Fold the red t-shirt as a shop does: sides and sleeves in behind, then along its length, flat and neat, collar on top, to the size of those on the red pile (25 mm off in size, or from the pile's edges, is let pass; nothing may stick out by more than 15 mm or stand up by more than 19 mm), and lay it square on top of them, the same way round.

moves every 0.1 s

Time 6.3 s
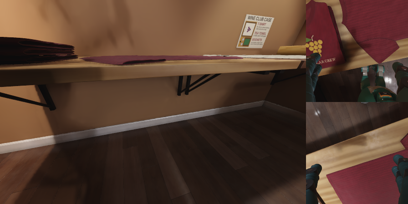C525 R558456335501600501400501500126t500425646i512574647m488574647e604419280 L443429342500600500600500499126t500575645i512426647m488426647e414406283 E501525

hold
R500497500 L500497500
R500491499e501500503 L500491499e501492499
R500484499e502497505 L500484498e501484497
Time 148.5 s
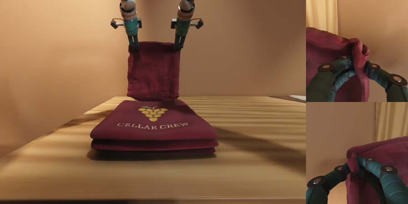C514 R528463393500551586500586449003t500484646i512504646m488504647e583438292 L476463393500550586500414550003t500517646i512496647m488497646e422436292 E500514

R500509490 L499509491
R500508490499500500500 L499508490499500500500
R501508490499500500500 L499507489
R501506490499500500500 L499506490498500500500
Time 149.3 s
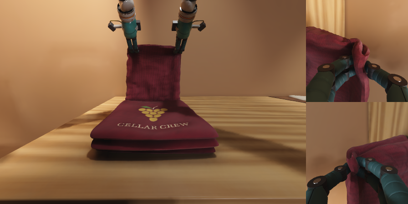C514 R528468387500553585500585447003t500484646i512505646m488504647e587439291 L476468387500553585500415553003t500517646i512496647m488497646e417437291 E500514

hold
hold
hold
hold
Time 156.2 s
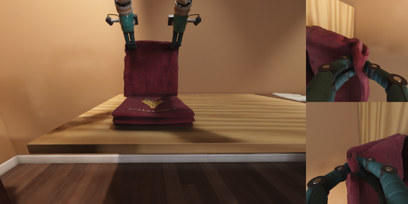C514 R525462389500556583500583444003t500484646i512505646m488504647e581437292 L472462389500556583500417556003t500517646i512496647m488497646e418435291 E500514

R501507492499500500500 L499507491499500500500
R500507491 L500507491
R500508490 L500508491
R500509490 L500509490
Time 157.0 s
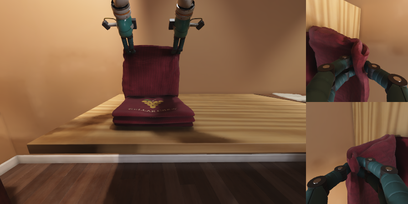C514 R525470381500558582500582442003t500484646i512505646m488504647e587438291 L472470380500557582501418557003t500517646i512496647m488497646e412436289 E500514

R501512488499500500500 L500512488
R501513487 L500513488499500500500e496499498
R501513487 L500513487
R500513487e506500497 L500513486
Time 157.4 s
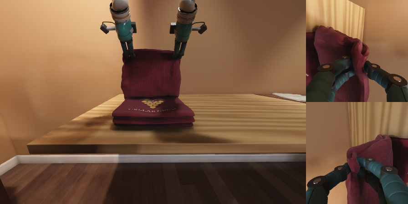C514 R525476375500558581500581442003t500484646i512505646m488504647e590440290 L473476375500558581500419558003t500517646i512496647m488497646e410437288 E500514

R500514486 L500515486
R500514486 L500514486
R501514486 L500513486
R501515485 L500515485
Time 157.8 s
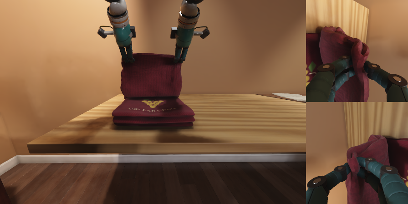C514 R525482369500558581500581442003t500484646i512505646m488504647e593441289 L473482369500558581500419558003t500517646i512496647m488497646e407438288 E500514

R500515485 L500515485
R500516485 L500515485
R500515485 L499515485e497501499
R500515485 L499515485
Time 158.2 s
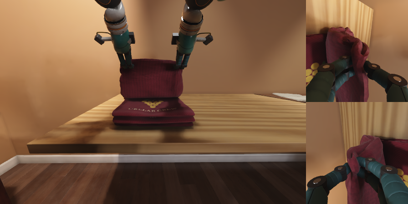C514 R525489362500558581500581442003t500484646i512505646m488504647e595443289 L473489362500559581500419559003t500517646i512496647m488497646e405440288 E500514

R500515485 L500515485
R501516486 L500516485
R500515486 L500515486
R500515485e502503500 L500515486
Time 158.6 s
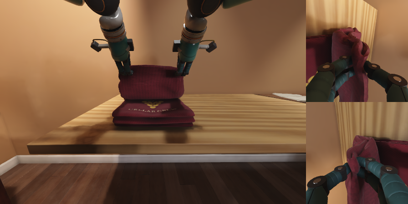C514 R525496356500559581500581441003t500484646i512505646m488504647e596446289 L473496356500558581500419558003t500517646i512496647m488497646e404443288 E500514

R500515485e501501500 L499515485
R500514486e500504501 L499514486
R500513487 L500513487
R501515487 L500515486e501505502
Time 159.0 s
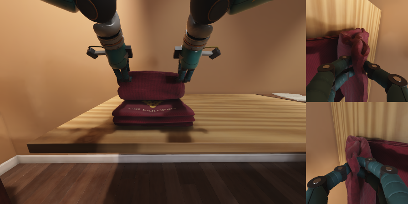C514 R525502350500559581500581441003t500484646i512505646m488504647e597447289 L473502350500559581501419559003t500517646i512496647m488497646e404445289 E500514

R500513487 L500513487501500499500e500502501
R500514487501500499500 L500513487e501505502
R500513488 L500513487
R500513488 L500512488501500500500
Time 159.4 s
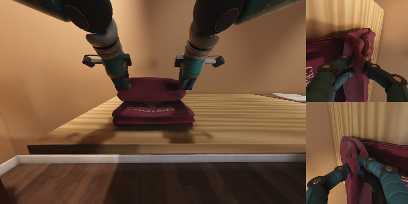C514 R525508344500558582500582442003t500484646i512505646m488504647e596450290 L473508344500558582500418558003t500517646i512496647m488497646e404448289 E500514

R500513488 L499512489
R500511489501500500500 L499511489
R500510490 L500511490
R500509491 L500510490501499500500
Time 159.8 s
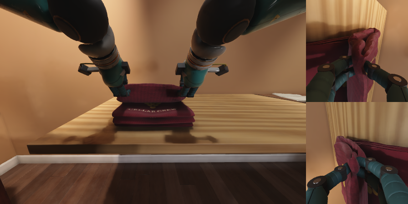C514 R525513339500557582500582443003t500484646i512505646m488504647e596454291 L473513339500557582500418557003t500517646i512496647m488497646e404451290 E500514

R500509491501500500500 L500509491
R500509491 L499509491
R500508492 L499508492
R500508493 L500507493501500500500
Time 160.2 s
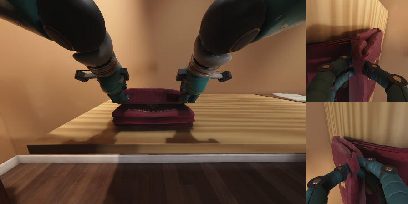C514 R525517335500556583500583444003t500484646i512505646m488504647e595457292 L473517335500556583500417556003t500517646i512496647m488497646e405454292 E500514

R501507494 L500506494e503502502
R501504496 L500504496
hold
hold
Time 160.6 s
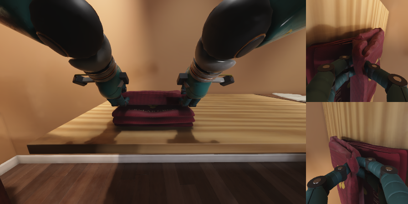C514 R525519334500557583500583443003t500484646i512505646m488504647e595458292 L473518334500556583500417556003t500517646i512496647m488497646e406455292 E500514

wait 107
B499500500
B490500500
B478500500
R500498496501500500500 B471500500
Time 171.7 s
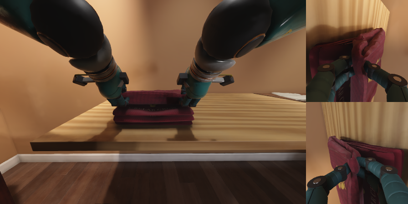C514 R525519334500557582500582443003t500484646i512505646m488504647e595458291 L473519334500556583500417556003t500517646i512496647m488497646e406455291 E500514

B476500500
hold
hold
hold
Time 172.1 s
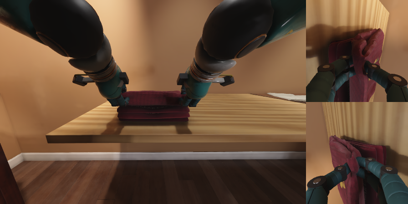C514 R525519333500556583500583444003t500484646i512505646m488504647e595458292 L473518334500556583500417556003t500517646i512496647m488497646e406455292 E500514

hold
hold
hold
hold
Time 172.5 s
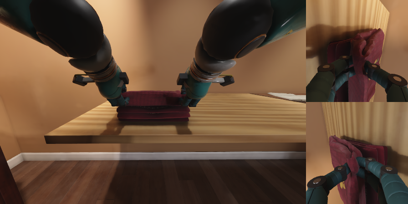C514 R525518334500556583500583444003t500484646i512505646m488504647e595458293 L473518334500556583500417556003t500517646i512496647m488497646e406455292 E500514

hold
hold
hold
R500502500 L500502500
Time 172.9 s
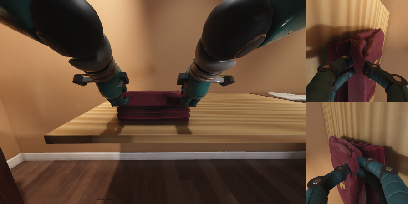C514 R525518334500556583500583444003t500484646i512505646m488504647e595458292 L473518334500556583500417556003t500517646i512496647m488497646e406455292 E500514

R500504500 L500504500
R500505499 L500505499
R500505499 L500505499
R500505499 L499505499
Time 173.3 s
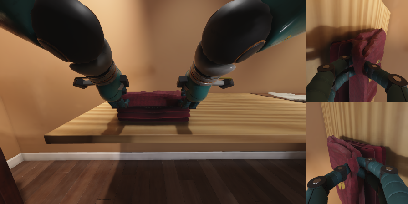C514 R525520333500556583500583444003t500484646i512505646m488504647e595460293 L473520333500556583500417556003t500517646i512496647m488497646e406457293 E500514

R501504500 L499504500
R501502500
R500501500 L500501500
hold
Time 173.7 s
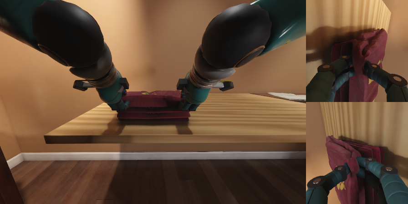C514 R525522333500556583500583444003t500484646i512505646m488504647e595461293 L473522333500556583500417556003t500517646i512496647m488497646e406457293 E500514

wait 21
R501500499i500480489 L500500499i500522488m500520489
R501500498t500523489i500487493m500486492 L500500498t500477489i500514492m500512493
R500500498t500507495i500503498m500503497 L500500497t500493496i500497498m500496499
R500499498t500494499i500516500m500517499 L500499498t500505499i500484499m500483500
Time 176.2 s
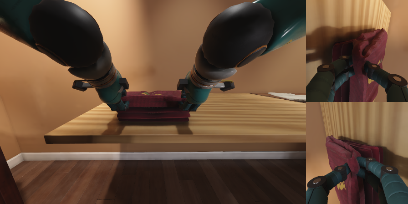C514 R525522333500556583500583444004t500484646i512506646m488505647e595461293 L473522333500556583500417556004t500516646i512495647m488495646e406458293 E500514

R500498499t500491500i500518501m500519500 L500498499t500508500i500481500m500482501
R500498500t500490501i500517501m500518501 Lt500510501i500482500m500482500
R500498499i500508501m500510501 L500498499t500506500i500491500m500491500
R500498497t500499500i500502500m500502500 L500498498t500502500i500498500m500498500
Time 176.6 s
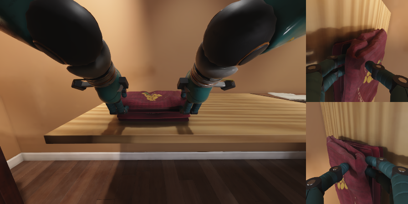C514 R526521332500556583500583444031t500476646i512524647m488524647e595460293 L473521332500556583500417556031t500524646i512476646m488476646e406457293 E500514

R499499496 L500498496t500499500
R499499494499500500500i500498500 L500499493499500500500
R500499490498500500500 L500499490497500500500
R500498488497500500500m500499500 L499498488497500500500
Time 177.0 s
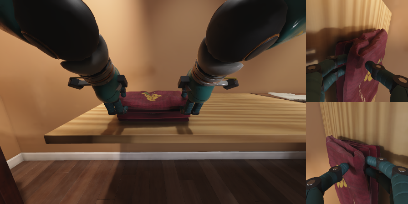C514 R525520329500557582500582443030t500476645i512523647m488523646e595460293 L473520329500557582500418557029t500524645i512477646m488477647e406457293 E500514

R500496487496500500500e500493499 L499497487496500500500e500492498
R501494487495500500500e500490498 L499495487495500500500
R501491488495500500500e502489497 L499491488495500500500
R501490490496500500500e503491497 L499490490496500500500
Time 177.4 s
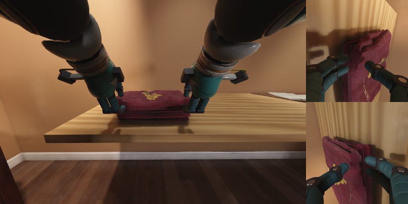C514 R526518323500563578500578437029t500476645i512522647m488523646e595456292 L472518323500563578500422563029t500523645i512477646m488477647e405453292 E500514

R500491496498500500500e502493497 L500491496498500500500
R500499498e500498499
L501498501
hold
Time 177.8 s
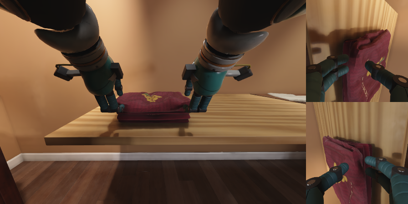C514 R526517322500564577500577436029t500476645i512522647m488523646e596456291 L472517322500564577500423564029t500523645i512477646m488477647e405452291 E500514

hold
R501491500497500500500 L499491501497500500500
R502482501494500500500 L498483502495500500500
R502477502493500500500 L498477502493500500500
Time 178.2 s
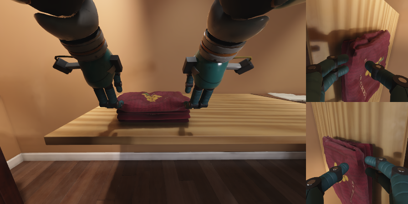C514 R526513322500567574500574433029t500476645i512522647m488523646e597452289 L472513322500567574500426567029t500523645i512477646m488477647e403449289 E500514

R502475503492500500500 L498475502492500500500
R502472504491500501500 L498473504491500500500
R502471505490500501500e507479487 L498472505490500501500
R502472507489500500500e505480488 L497472507489500501500e495481488
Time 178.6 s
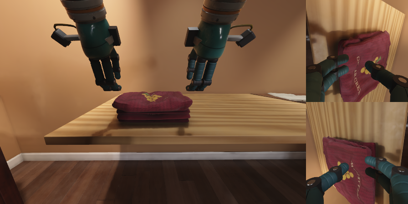C514 R527502324500577564500564423029t500476645i512522647m488523646e601443285 L471502324500577564500436577029t500523645i512477646m488477647e399440284 E500514

R502473508489500500500e503485491 L496473508489500500500e495482488
R502472512490500501500e500488494 L497472511490500499500
R503475516490500500500e498491497 L497475515490500500500
R503476520490500500500 L497476520490500501500
